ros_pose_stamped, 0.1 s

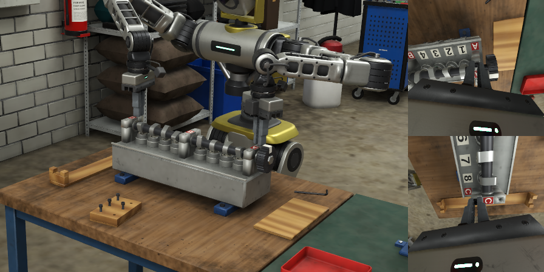R 391 -91 180, -1 0 -100, 96 27 0, 8. L 338 315 182, 0 0 -100, 23 97 0, 8. Base. Camera 1694 1295 738, -72 -62 -31, -66 75 4
right_pose: {position: {x: 0.3913, y: -0.0905, z: 0.1796}, orientation: {x: -0.603, y: -0.798, z: 0.001, w: 0.002}}
right_gripper: {position: 0.0082}
left_pose: {position: {x: 0.3376, y: 0.3153, z: 0.1816}, orientation: {x: -0.116, y: -0.993, z: 0.001, w: 0.001}}
left_gripper: {position: 0.0082}
base: {forward: 0.0000, left: 0.0000, turn_left: 0.000}

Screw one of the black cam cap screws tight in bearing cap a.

right_pose: {position: {x: 0.3922, y: -0.0904, z: 0.1806}, orientation: {x: -0.666, y: -0.746, z: 0.004, w: 0.000}}
right_gripper: {position: 0.0000}
left_pose: {position: {x: 0.3376, y: 0.3165, z: 0.1815}, orientation: {x: -0.194, y: -0.981, z: 0.001, w: 0.001}}
left_gripper: {position: 0.0000}
base: {forward: -0.0002, left: 0.0000, turn_left: 0.000}
